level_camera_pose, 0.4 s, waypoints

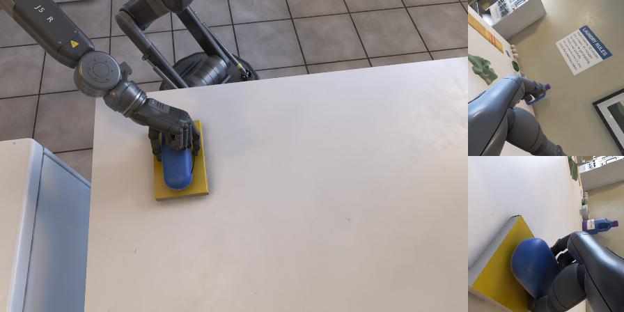R -114 600 280, 12 85 -51, 99 -7 13, 44, tips 14 3 124, 16 80 125, 6 45 63, -10 43 56, -22 42 51. L 224 223 606, -11 -16 -98, -99 -5 12, 96, tips 15 12 123, 21 -106 124, 4 -106 125, -13 -107 122, -28 -104 102. Camera 639, 0 91 41, 100 0 0
R471650320512585449599493513044t500500500i500500500m500500500r500500500l500500500 L556556402489484402401495512096t500500500i500500500m500500500r500500500l500500500

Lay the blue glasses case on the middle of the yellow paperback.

R471648320511585449599494513074t502478496i500525499m500499508r500498507l501498506
